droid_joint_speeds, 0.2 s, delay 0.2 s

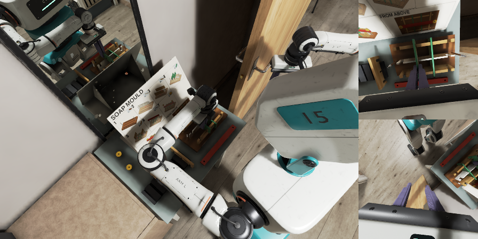R joints 135 71 -104 127 -61 105 -78, 305 -295 1086, 0 0 -100, 70 71 0, 48. L joints 90 16 -88 97 -90 92 92, 421 13 934, 0 0 -100, 19 -98 0, 4. Torso joints 355. Base. Camera 114 339 1856, 39 -25 -89, -62 -78 -5

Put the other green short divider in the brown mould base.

[0.00, 0.00, 0.00, 0.00, 0.00, 0.00, 0.00, 0.63, -0.03, 0.00, -0.03, 0.00, -0.04, -0.03, 0.00, 1.00, 0.000, 0.000, 0.000, 0.00]
